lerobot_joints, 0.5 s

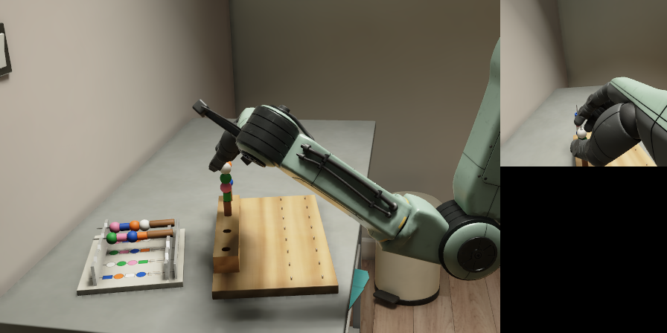R joints 4 9 119 -69 -98 99, 524 -262 185, 46 -57 -67, -56 -78 28, 23, tips 19 35 149, 31 76 151, 8 77 150, -14 48 80. Torso joints 590. Camera 587 813 567, -10 -93 -35, -99 12 -5
{"j1.pos": 4.3, "j2.pos": 9.3, "j3.pos": 119.3, "j4.pos": -69.1, "j5.pos": -98.5, "j6.pos": 98.9, "grip.pos": 20, "thumb_x.pos": 19.3, "thumb_y.pos": 35.0, "thumb_z.pos": 148.6, "index_x.pos": 31.3, "index_y.pos": 76.4, "index_z.pos": 150.6, "middle_x.pos": 8.1, "middle_y.pos": 77.3, "middle_z.pos": 149.6, "ring_x.pos": -13.7, "ring_y.pos": 48.1, "ring_z.pos": 79.6, "t1.pos": 590.3}

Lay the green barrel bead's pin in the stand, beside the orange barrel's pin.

{"j1.pos": 4.7, "j2.pos": -4.5, "j3.pos": 117.8, "j4.pos": -71.7, "j5.pos": -86.0, "j6.pos": 132.6, "grip.pos": 20, "thumb_x.pos": 19.5, "thumb_y.pos": 34.9, "thumb_z.pos": 148.6, "index_x.pos": 31.2, "index_y.pos": 76.5, "index_z.pos": 150.5, "middle_x.pos": 8.0, "middle_y.pos": 76.7, "middle_z.pos": 149.6, "ring_x.pos": -13.7, "ring_y.pos": 48.1, "ring_z.pos": 79.7, "t1.pos": 590.3}
